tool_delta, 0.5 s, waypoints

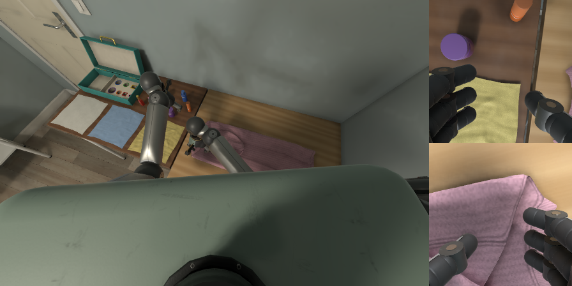R -76 730 292, -1 100 -1, -88 0 48, 44, tips 0 -31 145, 23 30 146, 0 30 147, -23 30 147. L -224 634 485, 8 97 23, 95 -1 -31, 45, tips 0 33 144, 23 -31 146, 0 -31 146, -23 -31 146. Base. Head -4 66. Camera 787, 0 91 40, 100 0 0

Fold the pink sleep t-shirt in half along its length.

R521508509501500482500t500500500i500500500m500500499r500500500 L500500500500500500501t500500500i500500500m500500500r500500500 E499500
